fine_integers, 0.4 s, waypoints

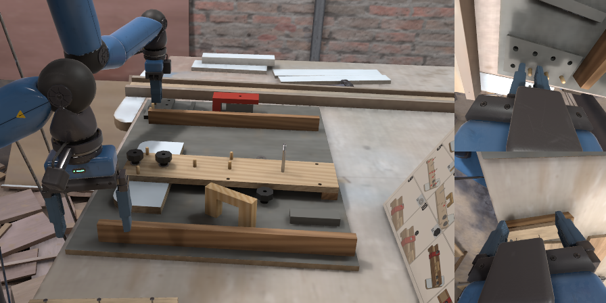R 320 -160 948, 6 1 -100, 95 31 6, 90. L 141 617 847, 0 0 -100, 23 -97 0, 20. Base. Camera 654 -749 1411, -19 87 -46, 98 22 2
32023,-15952,94783,18209,25099,684,9034,14077,61691,84708,31153,3702,43,1964,0,0,0

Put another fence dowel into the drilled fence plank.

32047,-16005,94761,18211,25102,683,9034,14209,61627,84067,31221,3701,-2,1964,0,11,0
